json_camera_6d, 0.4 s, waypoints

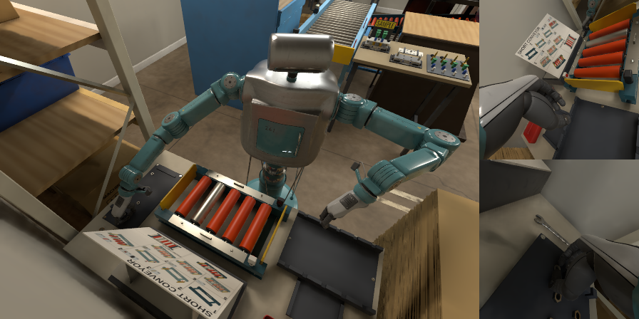R -496 261 1015, -4 65 76, -56 61 -55, 3, tips 18 33 106, 18 59 107, 6 44 69. L 296 197 751, -2 65 76, 89 -33 31, 20, tips 15 -29 125, 21 -64 125, 4 -64 125. Base. Camera 941, 1 -65 -76
{"right": {"position": [-0.496, 0.261, 1.015], "rotation": [0.825, 0.454, -0.337, -0.563, 0.614, -0.553], "gripper": 0.003, "thumb": [0.018, 0.033, 0.106], "index": [0.018, 0.059, 0.107], "middle": [0.006, 0.044, 0.069]}, "left": {"position": [0.296, 0.197, 0.751], "rotation": [-0.453, -0.682, 0.574, 0.891, -0.332, 0.309], "gripper": 0.020, "thumb": [0.015, -0.029, 0.125], "index": [0.021, -0.064, 0.125], "middle": [0.004, -0.064, 0.125]}, "base": [0.000, 0.000, 0.000]}

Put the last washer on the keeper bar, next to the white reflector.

{"right": {"position": [-0.494, 0.245, 0.994], "rotation": [0.825, 0.454, -0.337, -0.563, 0.614, -0.553], "gripper": 0.001, "thumb": [0.017, 0.033, 0.106], "index": [0.018, 0.058, 0.107], "middle": [0.006, 0.044, 0.068]}, "left": {"position": [0.296, 0.197, 0.751], "rotation": [-0.453, -0.682, 0.574, 0.891, -0.332, 0.309], "gripper": 0.020, "thumb": [0.015, -0.029, 0.124], "index": [0.021, -0.064, 0.125], "middle": [0.004, -0.064, 0.125]}, "base": [0.000, 0.000, 0.000]}
